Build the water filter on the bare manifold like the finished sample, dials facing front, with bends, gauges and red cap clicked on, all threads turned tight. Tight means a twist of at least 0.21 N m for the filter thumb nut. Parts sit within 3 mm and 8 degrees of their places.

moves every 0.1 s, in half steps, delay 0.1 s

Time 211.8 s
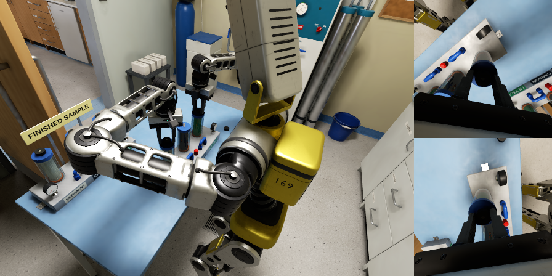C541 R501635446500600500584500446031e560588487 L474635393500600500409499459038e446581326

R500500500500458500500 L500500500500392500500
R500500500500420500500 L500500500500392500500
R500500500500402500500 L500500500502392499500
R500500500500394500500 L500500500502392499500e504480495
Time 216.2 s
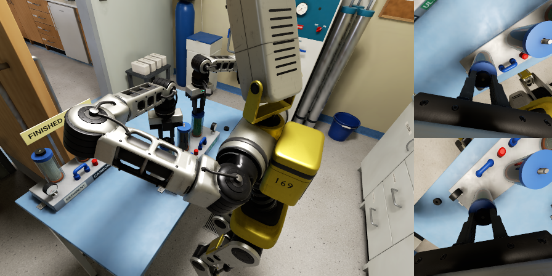C541 R501635446500600500409500460028e559593487 L474635393500600500600500509026e449570326

R499500498500608500500 L500500500500608500500
R499500498500608500500e503492501 L500500500500608500500
R499500498500608500500 L500500500500608500500e496514500
R499500498500608500500 L500500500500608500500
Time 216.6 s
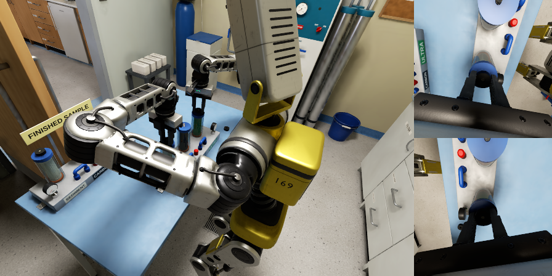C541 R501635446500600500408500539028e559591487 L474635393500600500575500433026e448574326

R499500498500606500500 L500500500500608500500
R500500500500606500500 L500500500500608500500
R500500500501608502500 L500500500500608500500
R500500500501608502500 L500500500500608500500e498510501
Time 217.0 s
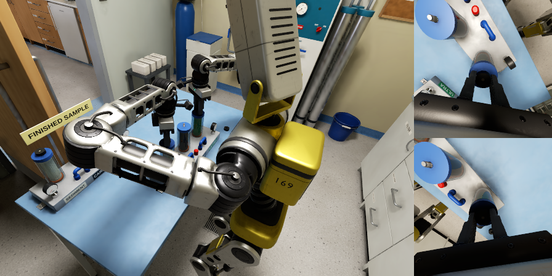C541 R501635446500600500465500594027e560591487 L474635393500600500502500400026e446578326

R500500500500608500500e505492502 L500500500500608500500
R500500500500608500500 L500500500500608500500
R500500500500608500500 L500500500500606500500
R500500500500608500500 L500500500500606500500
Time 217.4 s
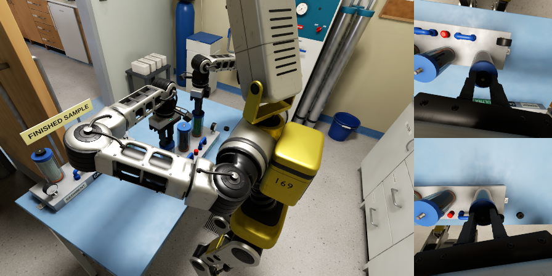C541 R501635446500600500544500590027e560590487 L474636393500600500429500430026e446581326

R500500500500608500500 L500500500500608500500
R500500500500608500500e502490499 L500500500500606500500e498508501
R500500500500608500500 L500500500500590500500
R500500500500608500500 L500500500500564500511
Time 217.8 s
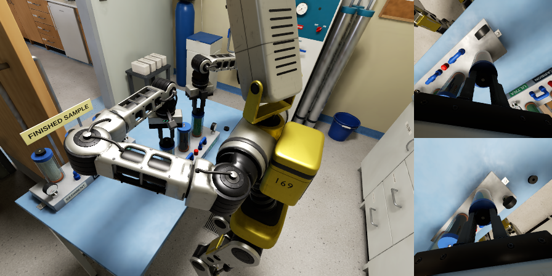C541 R501635446500600500596500529027e560589487 L474636393500600500400500498026e445583326

R499500498500608500500 L500500500500512500500
R499500498500604500500 L500500500500458500500
R499500498500590500500 L500500500500422500500
R499500498500564500511e502492499 L500500500500402500500e502484499
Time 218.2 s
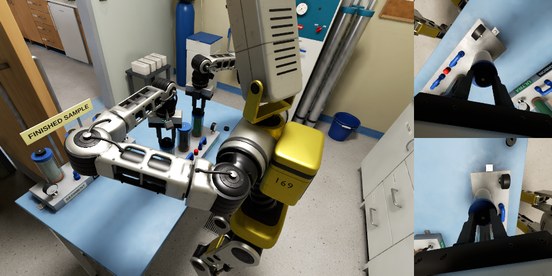C541 R501635446500600500589500455027e560589487 L474636393500600500403500478037e445583326

R499500498500512500500 L500500500500394500500
R500500500500458500500 L500500500500392500500
R501502502500420500500 L500500500500392500500
R501500502500402500500 L500498500502392499500e504480495
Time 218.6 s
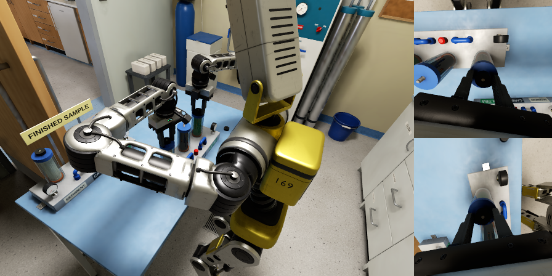C541 R501636446500600500597500475038e560588487 L474636393499600500449499414037e446580326

R500500500500394500500 L500500500502392499500
R499500498501400502500 L499500498500400500500
R500500500501438502500e499498498 L500500500500438500500
R501500502500478500500 L500500500500478500500
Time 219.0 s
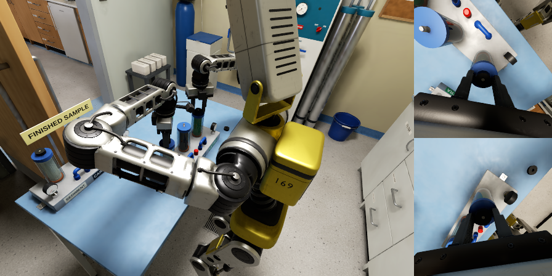C541 R501636446500600500592500540038e560589487 L473636393500600500514500401037e447577326

R500500500
L500500500
R500500500500494500500 L500500500500494500500
R500500500500456500500 L500500500500456500500
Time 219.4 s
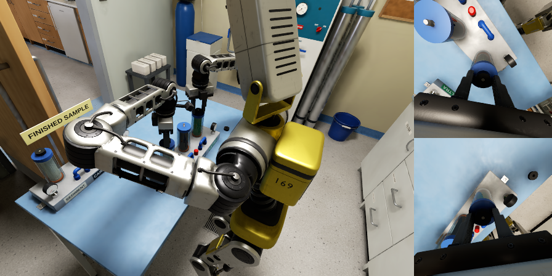C541 R501636446500600500590500543038e560589487 L474636393500600500518500402037e447577326

R500500500500414500500 L500500500500414500500
R500500500500396500500 L500500500500396500500e505482502
R500500500500392500500 L500500500500394500500
R500500500500392500500 L500500500500392500500
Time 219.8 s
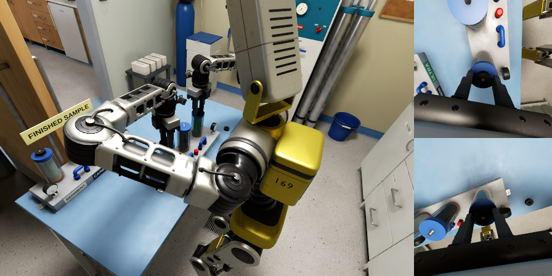C541 R501636446500600500539500592038e560591487 L473635393499600500578500437037e448574326

R500500500500394500500e500498500 L500500500502392499500e508476498
R500500500500394500500 L500500500502392499500
R500500500501392502500 L502500499500392500500
R500500500500392500500 L500500500500392500500
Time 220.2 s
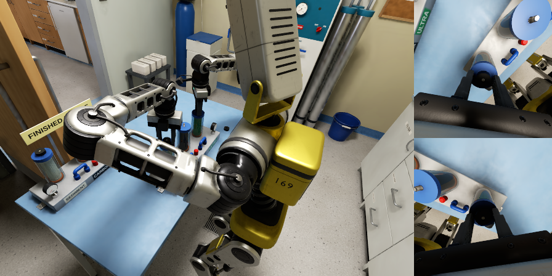C541 R501636446500600500460500592038e560591487 L474636393500600500599500514037e449569326

R500500500500392500500 L501500502500394500500
R500500500500392500500 L500500500500394500500
R500500500500392500500e500498500 L500500500500392500500e513474502
R500500500500392500500 L500500500500392500500
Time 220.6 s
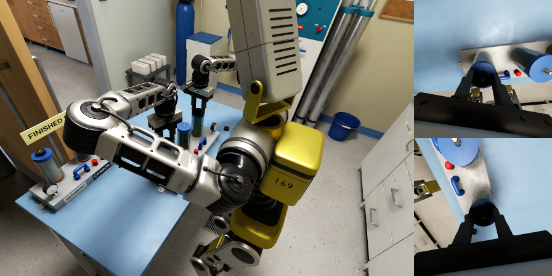C541 R501636446500600500406500534038e560592487 L474636393500600500558500582037e451565326

R500500500500392500500 L500498500500392500500
R500500500500394500500 L500498500500392500500
R500500500500394500500 L500500500500394500500
R500500500500392500500e500500500 L500500500500394500500e517470506
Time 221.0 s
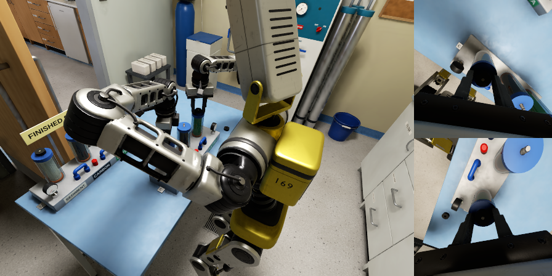C541 R501635446500600500411500455038e559593487 L474635393499600500480500598037e454559327

R500500500500392500500 L500500500500396500500
R500500500500392500500 L500500500500410500500
R500500500500392500500 L500500500500436500462
R500500500500392500500 L500500500500488500500
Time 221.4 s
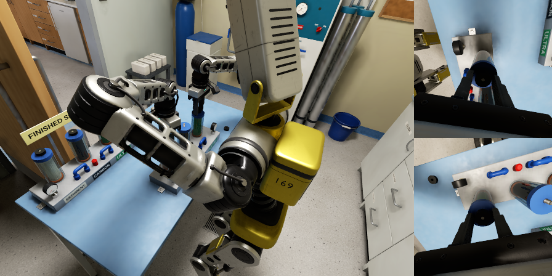C541 R501635446500600500472500404038e559594487 L474635393499600500424500565032e457554328

R500500500500396500500e503500501 L500500500500542500500
R500500500500412500500 L500500500500580500500
R500500500500436500462 L500500500500598500500
R500500500500488500500 L500500500500606500500
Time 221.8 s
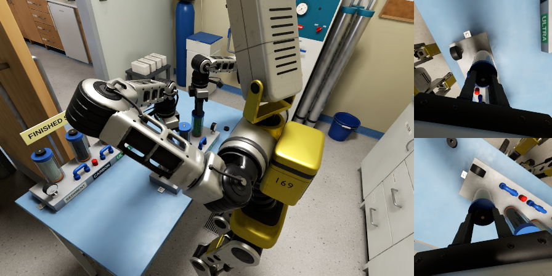C541 R501636446500600500536500407029e559595487 L474635393499600500465500594026e455558327

R500500500500542500500 L500500500500608500500
R500500500500578500500 L500500500500608500500
R500500500500598500500 L500500500500608500500e492518498
R500500500500606500500e502490499 L500500500500608500500
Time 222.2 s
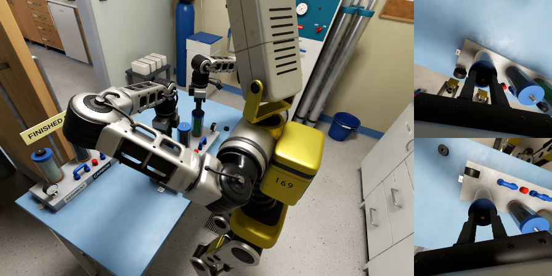C541 R501636446500600500487500401027e559595487 L474636393500600500545500589026e452564326

R500500500500608500500 L500500500500608500500
R500500500500608500500 L500500500500608500500
R500500500500608500500 L500500500500608500500
R500500500500608500500 L500500500500606500500
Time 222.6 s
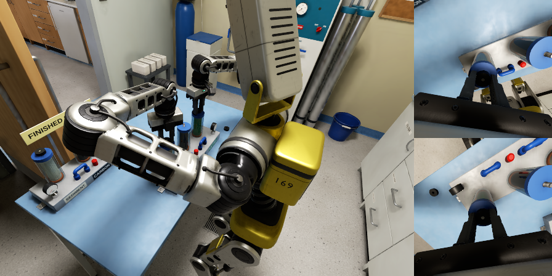C541 R501636446500600500419500442027e559593487 L474636393500600500596500528026e449569325

R499500498500608500500e500494500 L500500500500606500500
R499500498500608500500 L500500500500608500500
R499500498500608500500 L501500502500608500500
R499500498500608500500 L501500502500608500500e497512504
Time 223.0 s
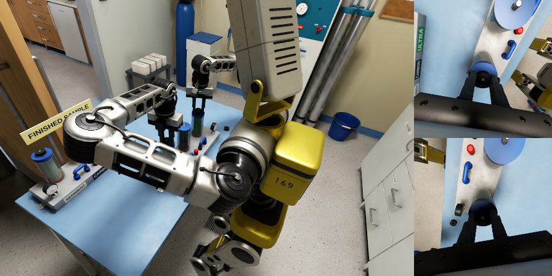C541 R501636446500600500402500520027e560593487 L474636393500600500587500450026e447574326

R499500498500608500500e503490501 L501500502500608500500
R499500498500608500500 L501500502501608502500
R499500498500608500500 L500500500501608502500
R499500498500606500500 L500500500500608500500
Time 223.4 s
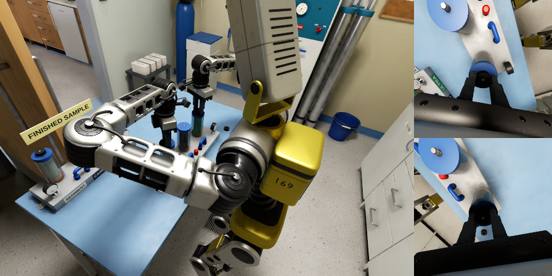C541 R501636446500600500447500585027e560591487 L473636393500600500523500403026e447577326

R499500498500606500500 L500500500500608500500
R499500498500608500500 L500500500500608500500e498508501
R497500499500608500500 L500500500500608500500
R497500499500608500500e503488501 L500500500500608500500
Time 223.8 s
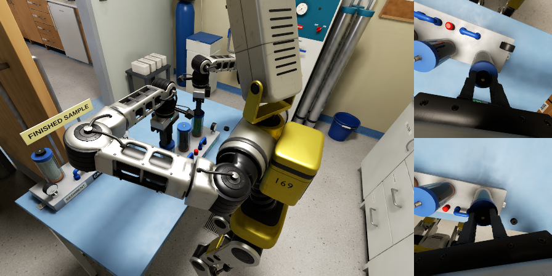C541 R501636446500600500525500597027e560591487 L474636393500600500444500417026e446580326

R498500501500608500500 L500500500500608500500
R498500501500608500500 L500500500500608500500
R498500501500608500500 L500500500500604500500
R498500501500608500500 L500500500500588500500
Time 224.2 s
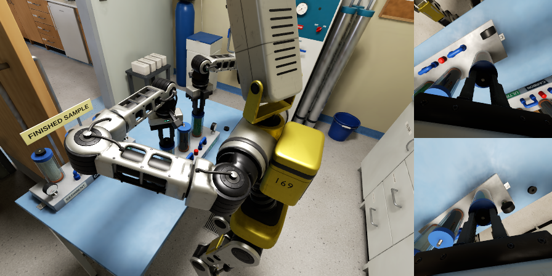C541 R501636446500600500588500548027e560589487 L474636393500600500402500483026e445584327

R498500501501600502500 L500500500500568500500e499502498
R498500501501564502500 L500500500500540500500
hold
hold
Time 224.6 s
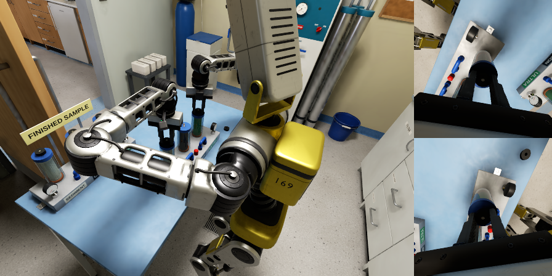C541 R501636446500600500600500501027e560589487 L474636393500600500401500515026e445584327

hold
R500500500500546500500 L500500500500472500511
R500500500500588500500e502490499 L500500500500442500500
R500500500500588500500 L500500500500418500500
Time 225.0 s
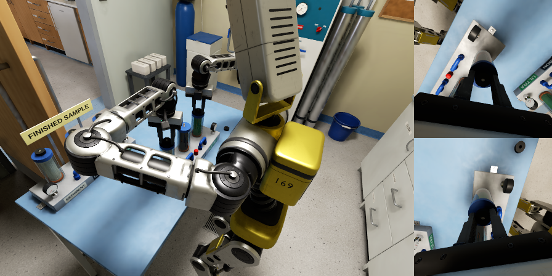C541 R501636446500600500595500469027e560588487 L474636393500600500400500494037e445583327

R500500500500564500511 L500500500500402500500
R500500500500512500500 L500500500500394500500
R500500500500458500500 L500500500502392499500e503484498
R500500500500420500500 L500500500502392499500
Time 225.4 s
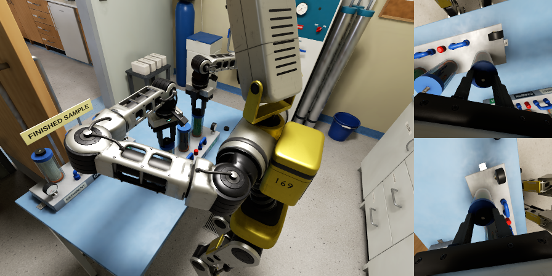C541 R501636446500600500591500458038e560588487 L474636393500600500433500426037e446581326

R500500500500400500500 L500500500500392500500
R500500500500394500500 L500500500500392500500
R500500500501394502500e500500500 L500500500500394500500e504482500
R500500500500392500500 L500500500500394500500
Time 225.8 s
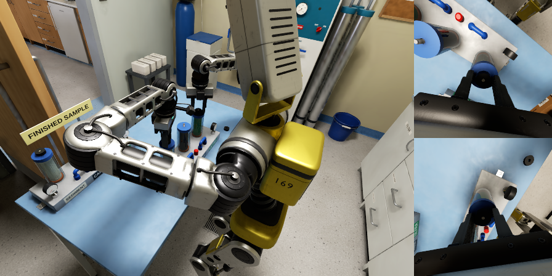C541 R501636446500600500594500534038e560589487 L474636393500600500508500400037e447578326

R500500500500392500500 L500500500500392500500
R500500500500392500500 L500500500500392500500
R500500500500392500500 L500500500500392500500e506478499
R500500500500392500500 L500500500500392500500
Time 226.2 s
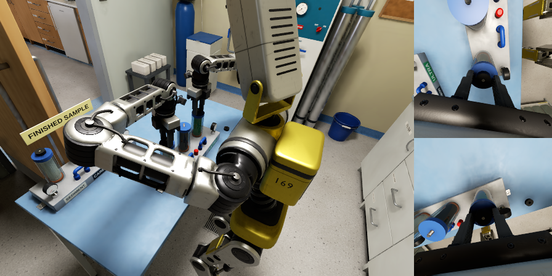C541 R501636446500600500539500592038e560591487 L474636393500600500578500438037e448574326

R500500500500394500500e500500500 L500498500500392500500
R500500500500394500500 L500500500500394500500
R500500500500392500500 L500500500500394500500
R500500500500392500500 L500500500500392500500
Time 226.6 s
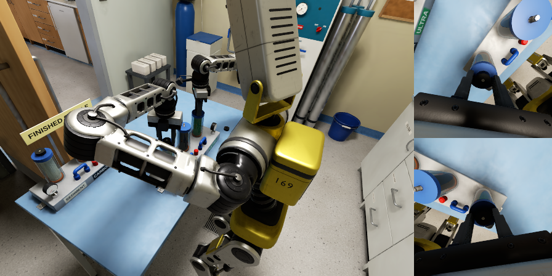C541 R501636446500600500460500592038e560591487 L474636393500600500599500514037e449570326

R500500500500392500500 L500500500500392500500e511474499
R500500500500392500500e500500500 L500500500500392500500
R500500500500392500500 L500500500500392500500
R500500500500392500500 L500500500500392500500
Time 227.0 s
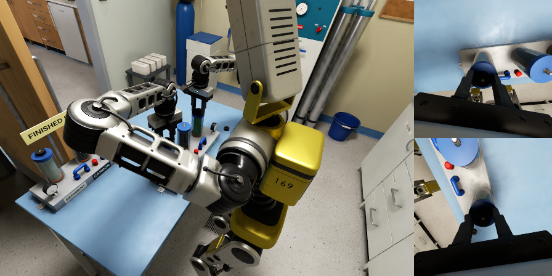C541 R501636446500600500406500534038e559592487 L474636393500600500557500582037e451565326

R500502500500392500500 L500500500500394500500
R500500500500394500500 L500500500500394500500
R500500500500394500500e500500500 L500500500500392500500
R500500500500392500500 L502500499500392500500
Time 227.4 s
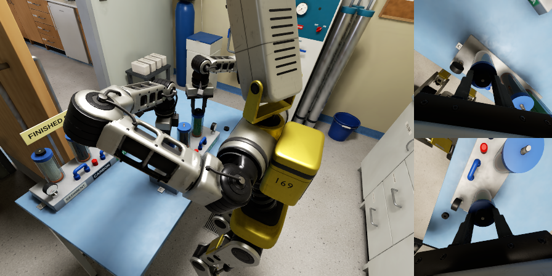C541 R501636446500600500411500455038e559593487 L473636393500600500480500598037e453560326

R501500502500392500500 L500498500500396500500
R501500502500392500500 L500500500500410500500e517472506
R500500500500392500500 L500500500500436500462
R499500498500392500500 L500500500500488500500
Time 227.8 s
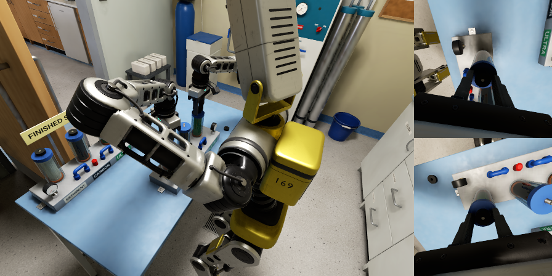C541 R501636446500600500472500404038e559594487 L474636393500600500424499565037e457555327

R499500498500396500500e499498498 L500500500500538500500
R500500500500412500500 L500500500500574500500
R501500502502436499462 L500500500500594500500
R500500500500486500500 L500500500500600500500
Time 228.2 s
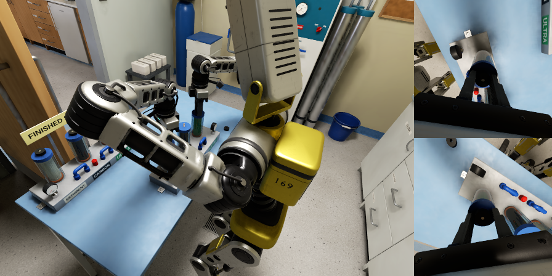C541 R501636446500600500536500407028e559594487 L474636393500600500462500593028e454559327

R500500500500538500500 L500500500500602500500
R500500500500576500500 L500500500500602500500
R500500500500594500500 L500500500500602500500e491518500
R500500500500600500500 L500500500500602500500
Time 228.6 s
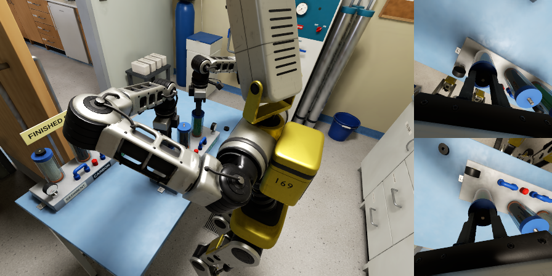C541 R501636446500600500489500401027e559594487 L474636393500600500538500593028e451564326

R500500500500602500500 L500500500500600500500
R502500499500602500500e502490499 L500500500500600500500
R502500499500602500500 L500500500500602500500
R502500499500602500500 L500500500500602500500
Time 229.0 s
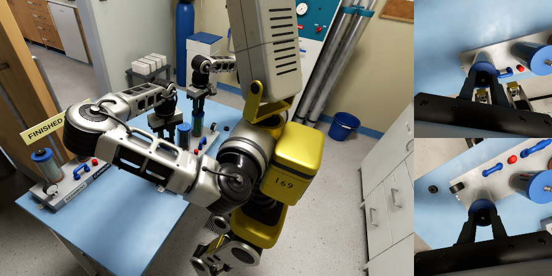C541 R501636446500600500423500436027e560593487 L474636393500600500591500541028e449569326

R499500498500602500500 L500500500500602500500
R499500498500602500500 L500500500501602502500e497512502
R499500498500602500500 L500500500501600502500
R499500498500602500500 L500500500500600500500
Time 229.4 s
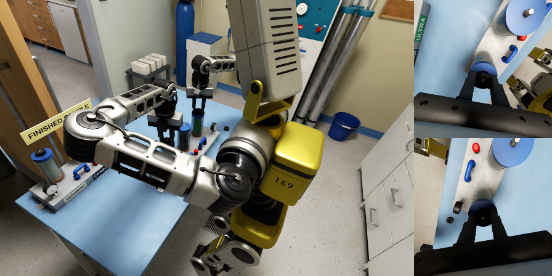C541 R501636446500600500400500508027e560593487 L474636393500600500594500466028e448573326

R499500498500600500500e503490501 L500500500500598500500
R499500498500586500500 L500500500500586500500
R499500498500566500500 L500500500500566500500
R499500498500536500500 L500500500500536500500
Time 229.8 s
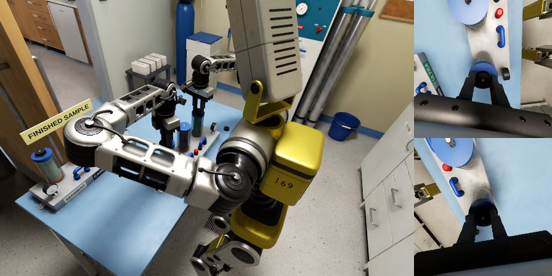C541 R501636446500600500425500566027e560591487 L474636393500600500555500417028e447576326

L500500500500512500500
hold
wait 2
R499500498498502501500
R499500498498516501500
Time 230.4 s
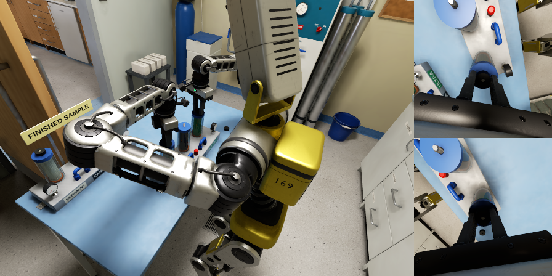C541 R501636446500600501429500570027e560591487 L474636393500600500551500414028e447577326

R499500498500532500500
R499500498500540500500
R499500498500540500500
R499500498498540501500
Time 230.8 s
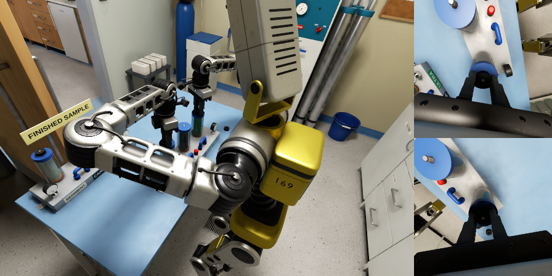C541 R501636446500600500448500585027e560591487 L474636393500600500551500414028e447577326

R499500498498540501500
R499500498500540500500
R497500499500540500500
R497500499498540501500
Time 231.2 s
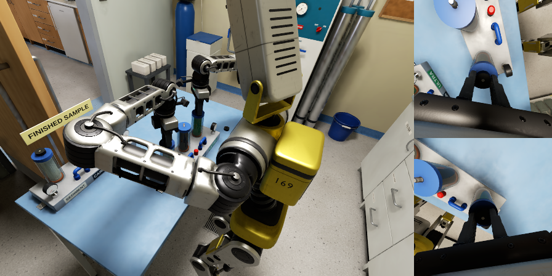C541 R501636446500600500476500597027e560591487 L474636393500600500551500414028e447577326

R497500499498542501500
R497500499500542500500
R497500499500540500500e500492500
R497500499498540501500
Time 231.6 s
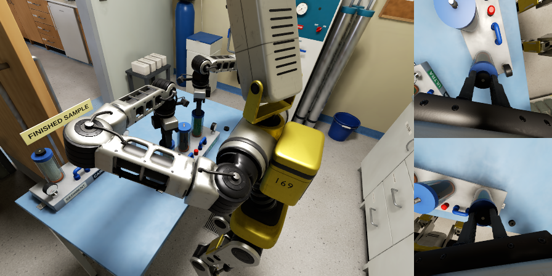C541 R501636446500600500507500600027e560591487 L474636393500600500551500414028e447577326

R497500499498540501500
R497500499498540501500
R497500499498540501500
R497500499500542500500
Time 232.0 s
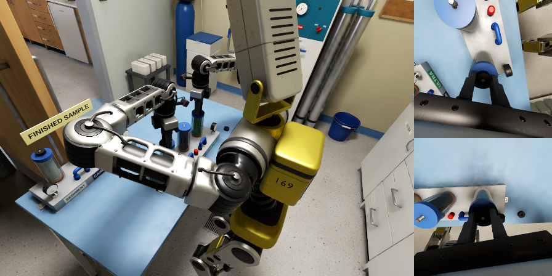C541 R501636446500600500536500593027e560590487 L474636393500600500551500414028e447577326

R498500501500542500500
R498500501500532500500
R498500501500522500500
R500500500500494500500
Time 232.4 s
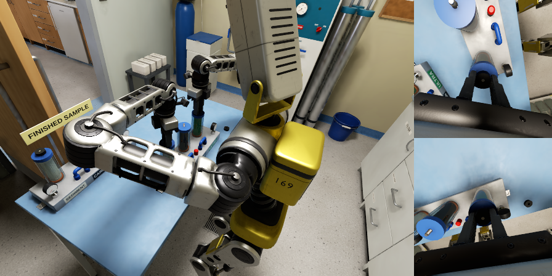C541 R501636446500600500557500582027e560590487 L474636393500600500551500414028e447577326

hold
hold
hold
hold
R500500500500508500500
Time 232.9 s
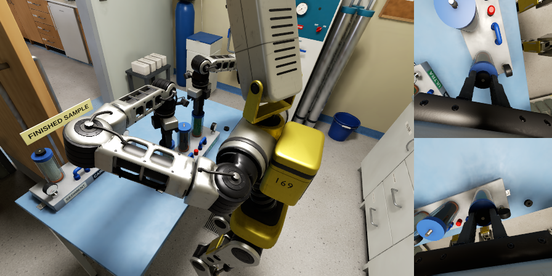C541 R501636446500600500555500583027e560591487 L474636393500600500551500414028e447576326

R500500500500518500500
R500500500500518500500
hold
hold
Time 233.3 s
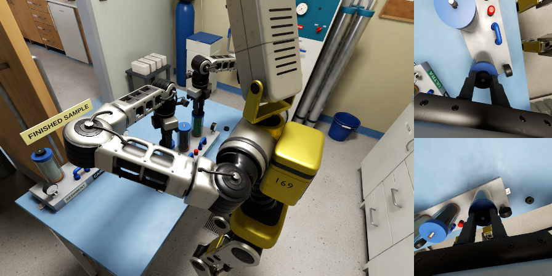C541 R501636446500600500561500579027e560591487 L474636393500600500551500414028e447576326

hold
L500500500500502500500
L500500500500516500500
L500500500500532500500
L500500500500538500500
L500500500500540500500
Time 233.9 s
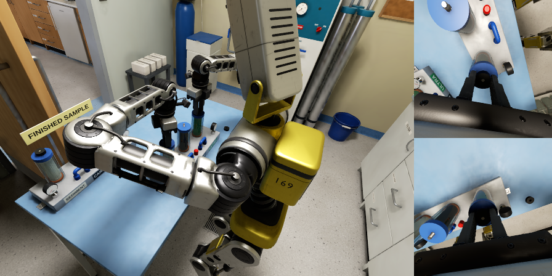C541 R501636446500600500561500579027e560591487 L474636393500600500537500407028e447578326

L500500500500540500500
L500500500500538500500
L500500500500538500500
L500500500500540500500
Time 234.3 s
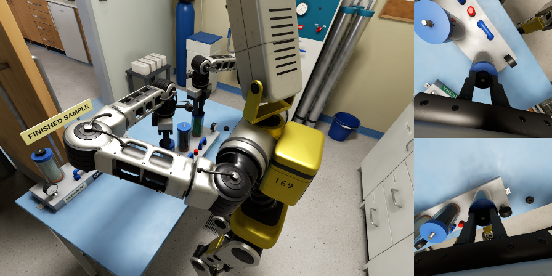C541 R501636446500600500561500579027e560591487 L474636393500600500507500400028e446579326

L500500500500540500500
L500500500500538500500
L500500500500538500500
L500500500500538500500
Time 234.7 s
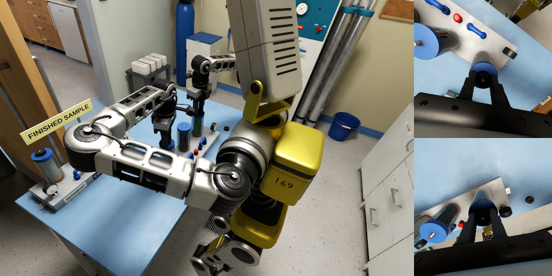C541 R501636446500600500561500579027e560591487 L474636393500600500478500403028e446581326

L500500500500538500500e501498502
L500500500500538500500
L500500500500540500500
L500500500500540500500
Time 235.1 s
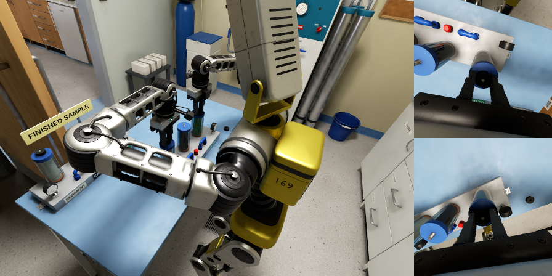C541 R501636446500600500562500579027e560591487 L474636393500600500450500413027e446581326

L500500500500538500500
L500500500500538500500
L500500500500540500500
L500500500500542500500
